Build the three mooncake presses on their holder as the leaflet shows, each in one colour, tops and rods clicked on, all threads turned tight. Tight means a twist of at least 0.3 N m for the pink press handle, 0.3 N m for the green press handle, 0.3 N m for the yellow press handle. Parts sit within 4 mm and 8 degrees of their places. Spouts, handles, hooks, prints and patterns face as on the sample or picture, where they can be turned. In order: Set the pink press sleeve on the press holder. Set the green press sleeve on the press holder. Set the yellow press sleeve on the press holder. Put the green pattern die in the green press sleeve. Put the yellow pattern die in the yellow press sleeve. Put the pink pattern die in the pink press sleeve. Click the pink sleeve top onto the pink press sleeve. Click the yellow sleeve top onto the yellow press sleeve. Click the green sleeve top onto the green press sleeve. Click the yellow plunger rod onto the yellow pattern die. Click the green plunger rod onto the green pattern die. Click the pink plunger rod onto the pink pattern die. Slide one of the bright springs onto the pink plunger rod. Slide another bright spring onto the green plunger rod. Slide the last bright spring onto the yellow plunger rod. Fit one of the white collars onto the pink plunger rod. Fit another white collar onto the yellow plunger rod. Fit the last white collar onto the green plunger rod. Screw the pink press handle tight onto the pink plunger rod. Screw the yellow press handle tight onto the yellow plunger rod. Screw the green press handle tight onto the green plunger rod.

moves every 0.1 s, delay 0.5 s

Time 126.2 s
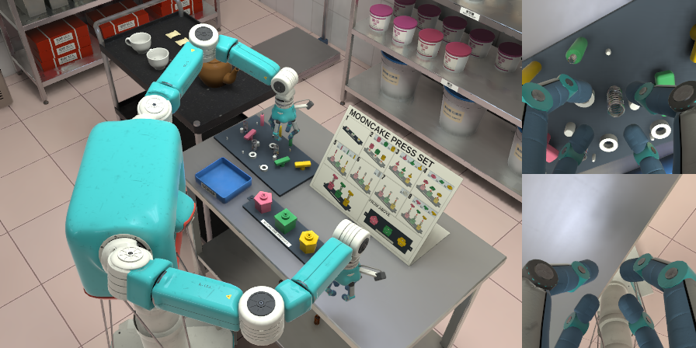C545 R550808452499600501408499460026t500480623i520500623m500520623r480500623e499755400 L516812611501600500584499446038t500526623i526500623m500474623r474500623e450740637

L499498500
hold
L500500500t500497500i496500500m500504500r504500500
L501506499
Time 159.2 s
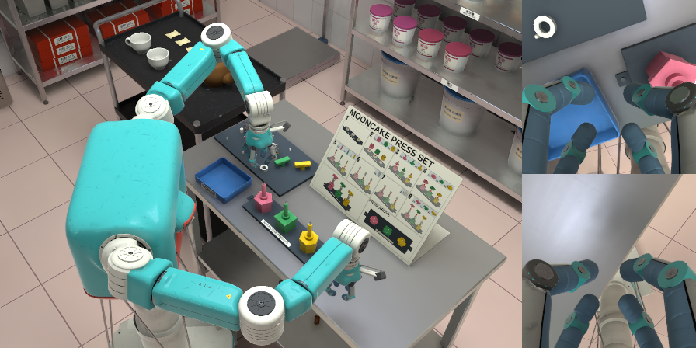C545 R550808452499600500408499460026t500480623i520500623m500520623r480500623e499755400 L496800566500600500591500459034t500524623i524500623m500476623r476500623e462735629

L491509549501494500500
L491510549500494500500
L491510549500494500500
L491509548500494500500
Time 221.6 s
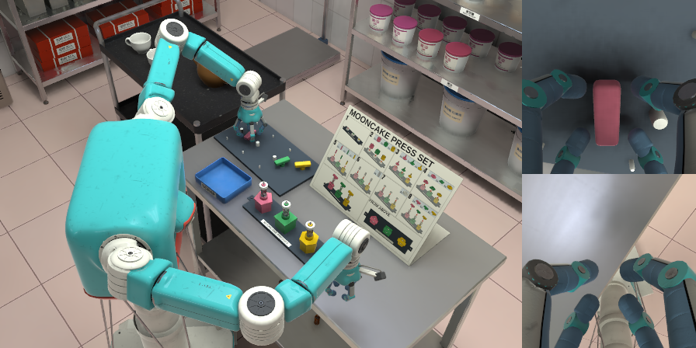C545 R550808452499600500408499460026t500480623i520500623m500520623r480500623e499755400 L488826626500600500599500516048t500531623i531500623m500469623r469500623e425739643

Lt500487494i484500492m500517492r517500492
Lt500482490i477500486m500523486r523500487
L499497500t500485492i480500489m500519489r519500490
L499488500500499500500t500487493i483500491m500517491r517500491
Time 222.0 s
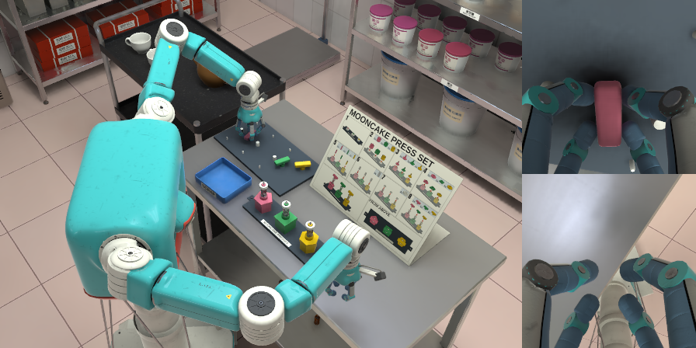C545 R550808452499600500408499460026t500480623i520500623m500520623r480500623e499755400 L487826626500600500599500516028t500520624i522500624m500479623r478500624e425739643

L500479498500497500500t500487493i482500491m500518491r518500491
L501475487500492500500t500486492i481500490m500519490r519500490
L502475475500487500500t500485492i480500490
L504479463500485500500i480500489m500520489r520500489
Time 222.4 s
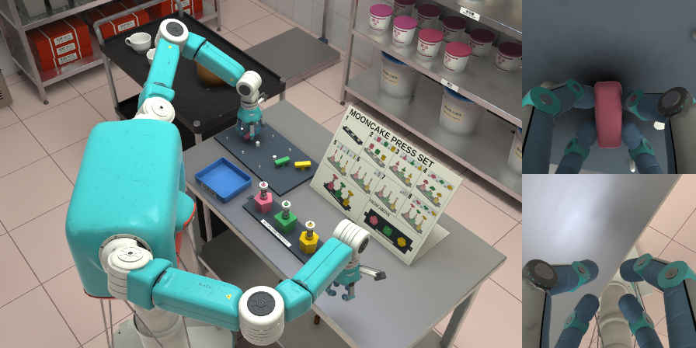C545 R550808452499600500408499460026t500480623i520500623m500520623r480500623e499755400 L487826626500600500599500516023t500518623i520500622m500481622r481500622e425739643

L506483456500484501500t500484492i479500489m500521489r521500489
L506484454500484501500e527502497
L506485453500484500500
L506484453500483500500
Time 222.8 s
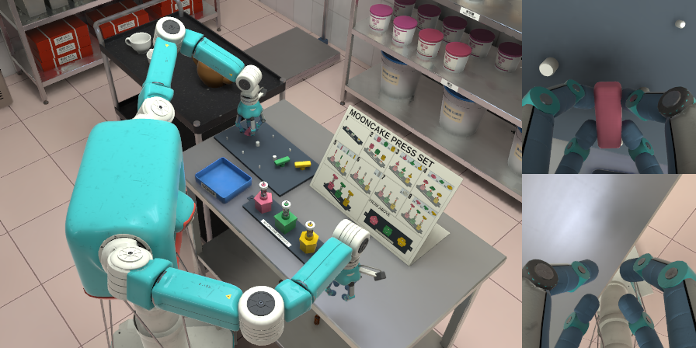C545 R550808452499600500408499460026t500480623i520500623m500520623r480500623e499755400 L488819623500600500597500522023t500518622i520500622m500481622r481500622e423738642

L505485453500483500500
L506484453500484500500t500485492m500520489r520501490
L506484453500484500500e540499484
L506485453500483500500e541497480
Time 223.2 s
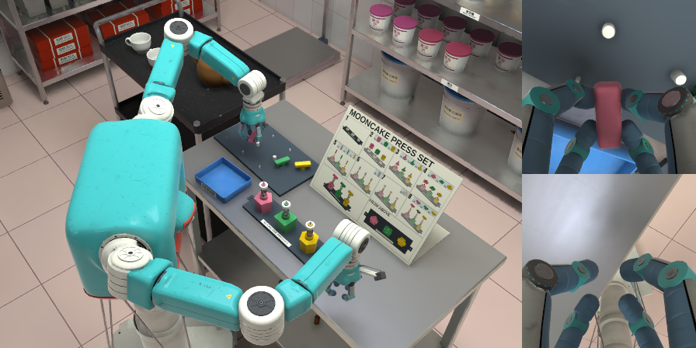C545 R550808452499600500408499460026t500480623i520500623m500520623r480500623e499755400 L491811603500600500588500547023t500518622i520500622m500481622r481500622e431738642

L506485454500483500500e541497476
L506484454500484500500e540497473
L505484454500484500500e538494469
L505485455500484500500
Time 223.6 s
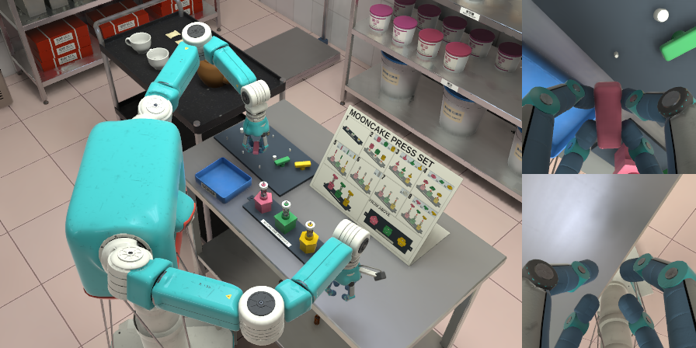C545 R550808452499600500408499460026t500480623i520500623m500520623r480500623e499755400 L494804582500600500574499567023t500518622i520500622m500481622r481500622e447740638

L505486458500485500500i480501489m501519490r519501490
L504488467499488499500
L502491477499492499500
L500495488500496500500
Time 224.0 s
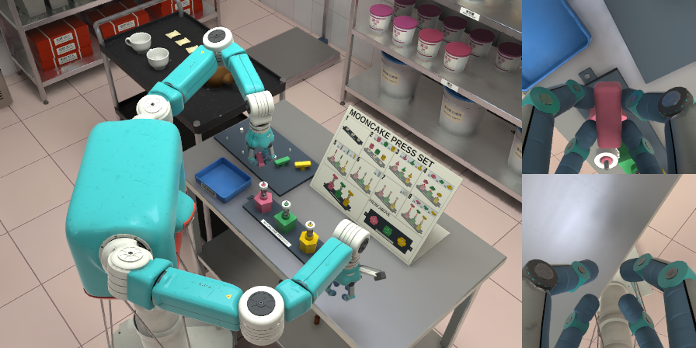C545 R550808452499600500408499460026t500480623i520500623m500520623r480500623e499755400 L498798561500600501555499583023t500518622i520500622m500481622r481500622e465738628

hold
hold
hold
hold
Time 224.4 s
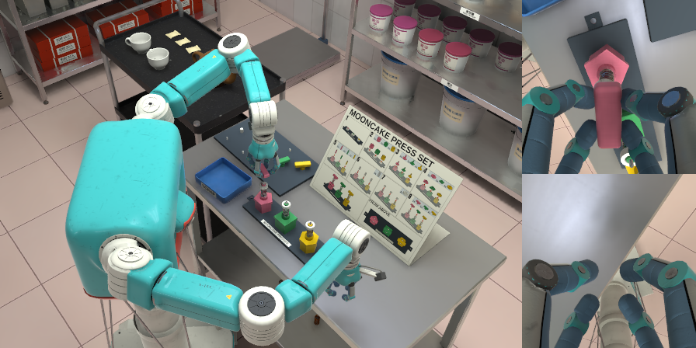C545 R550808452499600501408499460026t500480623i520500623m500520623r480500623e499755400 L500793544501600500537499593023t500518622i520500622m500481622r481500622e478735614

L499507501
L499515502
L499514502i479501489m501520490r519501491
L499510501i479501489m501520490r519501491
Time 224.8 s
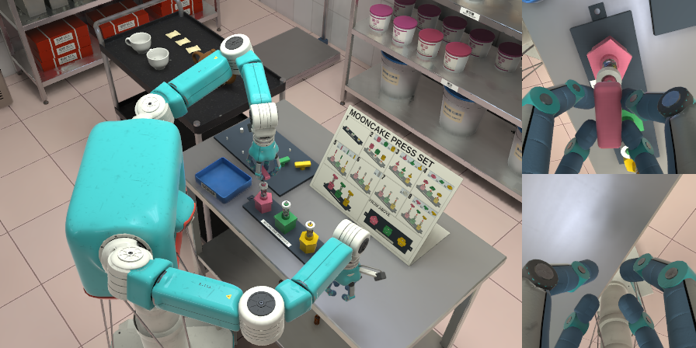C545 R550808452499600500408499460026t500480623i520500623m500520623r480500623e499755400 L500792543500600501535499594023t500518622i520500622m500481622r481500622e480735612

L499509500i480501489m501520490r519501491
L499508500i480501489m501520490r519501490
L499504500i480501489m501519490r519501490
Li480501489m501519490r518501490
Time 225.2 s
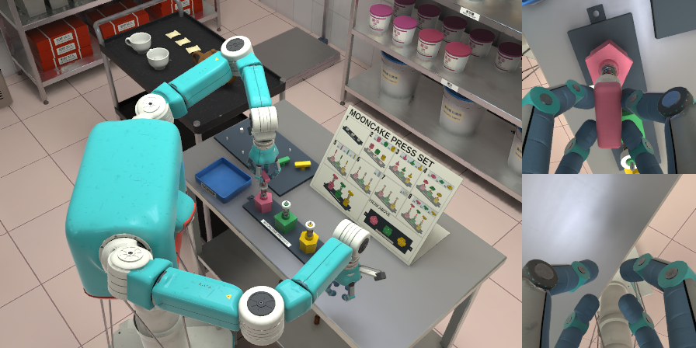C545 R550808452499600500408499460026t500480623i520500623m500520623r480500623e499755400 L500797543500600501535499594023t500518622i520500622m500481622r481500622e480736612

Li480501489m501519490r518501491
Li480501489m501520490r519502491
L499502500t500489495i484501493m501515493r514501494
Lt500496498i494500498m500505498r505500498
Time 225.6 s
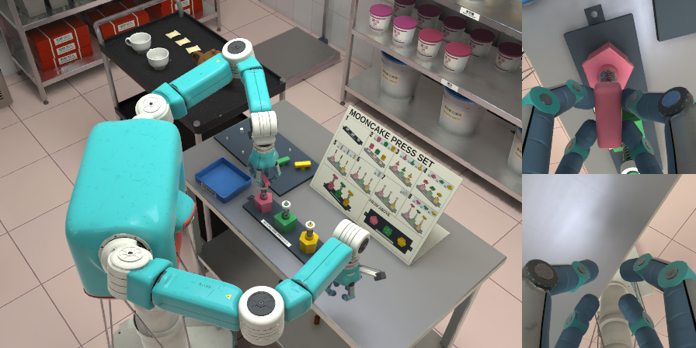C545 R550808452499600500408500460026t500480623i520500623m500520623r480500623e499755400 L500800543501600501535499594023t500518622i519500622m500481622r481500622e481739612

Lt500501500i501500500m500499500r499500500
Lt500502500i502500500m500498500r498500500
Lt500503500i503500500m500497500r497500500
Lt500504500i504500500m500496500r496500500
Lt500508500i507500500m500493500r493500500
Li507500500m500493500
Li504500501m500496501
Li501500501r498500501
L499498500500501500500
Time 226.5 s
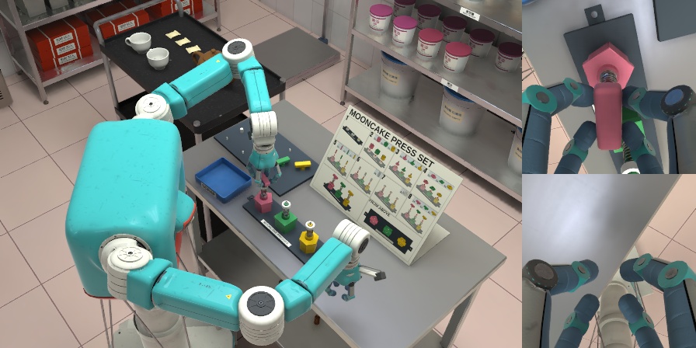C545 R550808452499600500408499460026t500480623i520500623m500520623r480500623e499755400 L500800543500600501535499594027t500520623i522500622m500479622r479500622e481739612

L500496499500505500500
L500495499499511500500
L500496499499518500500
L499498500500525500500
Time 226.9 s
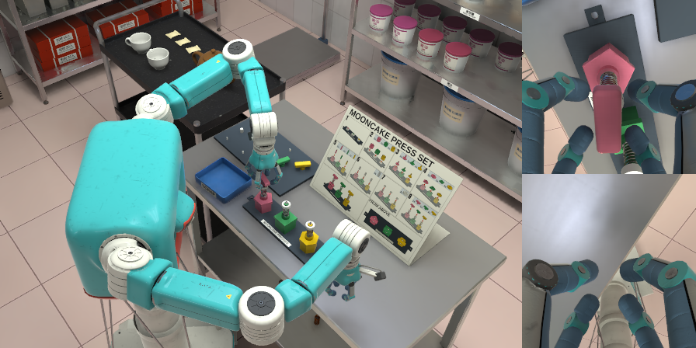C545 R550808452499600500408499460026t500480623i520500623m500520623r480500623e499755400 L500801543500600501535499594042t500528623i529500622m500472622r472500623e481739612

L499498500500537500500
L498498500500548500500e500501500
L498499500500552500500
L498499500500554500500
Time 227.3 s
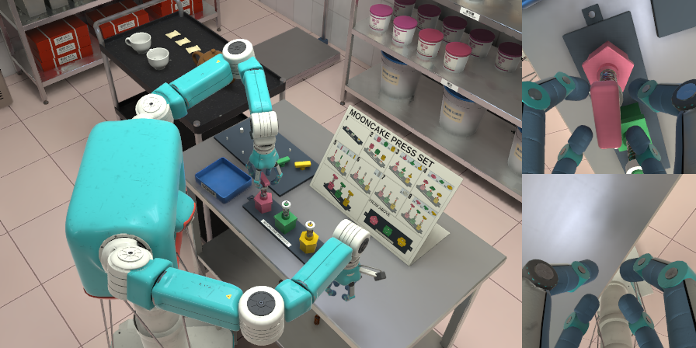C545 R550808452499600500408499460026t500480623i520500623m500520623r480500623e499755400 L501800543500600500541500591043t500528623i528500623m500472623r472500623e481739612

L499499500500554500500r501500499
L499498500500554500500
L499498500500554500500i499500500
L499499500500555500500e500503502
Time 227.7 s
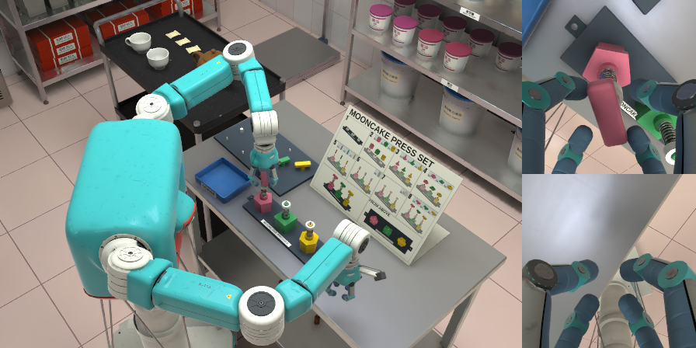C545 R550808452499600500408499460026t500480623i520500623m500520623r480500623e499755400 L501800543500600500583500555043t500528623i529500623m500472623r471500624e481740612

L499499501500554500500
L498498501500554500500r501500500
L498498500500554500500i499500499
L499499500500554500500
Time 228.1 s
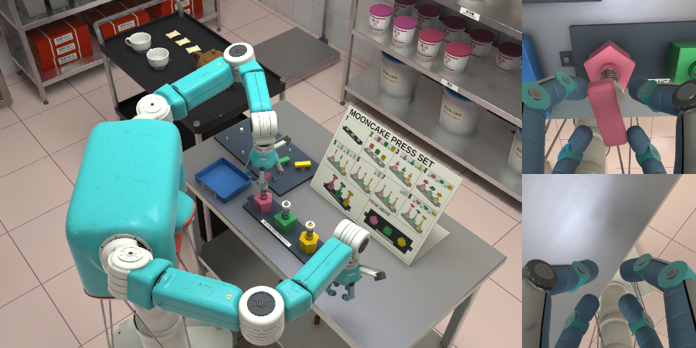C545 R550808452499600500408499460026t500480623i520500623m500520623r480500623e499755400 L500800543500600500599500488043t500528623i529500623m500472623r472500623e482743613

L499499500500555501500e500502501
L499498501500555501500
L500498501500554500500i498500500
L500499500499554500500r502500500
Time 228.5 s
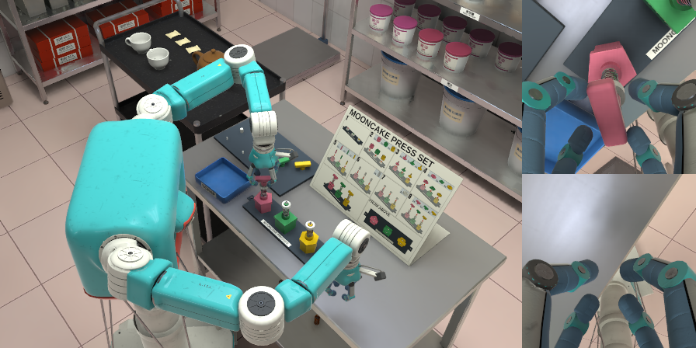C545 R550808452499600500408500460026t500480623i520500623m500520623r480500623e499755400 L500800543500600501550500413043t500528623i529500623m500472623r471500623e482745613

L499499500499554500500
L499498500500554500500
L500499500501555500500e501500499
L500499500500555500500
